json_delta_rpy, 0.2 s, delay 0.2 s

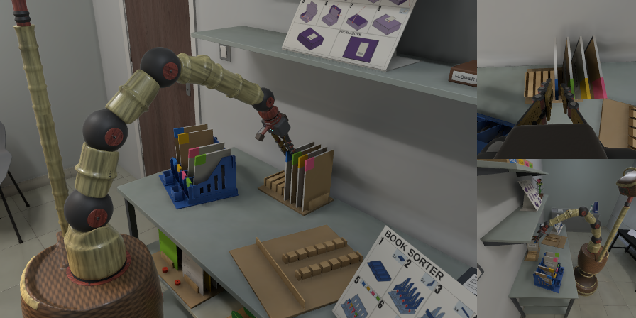R 802 177 230, 52 12 -85, 22 -98 0, 17. Base. Camera -27 -1064 917, 40 81 -44, 90 -44 -1

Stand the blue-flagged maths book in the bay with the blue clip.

{"arm": {"position": {"x": 0.7, "y": -0.3, "z": 0.0}, "grip": 0.00}}
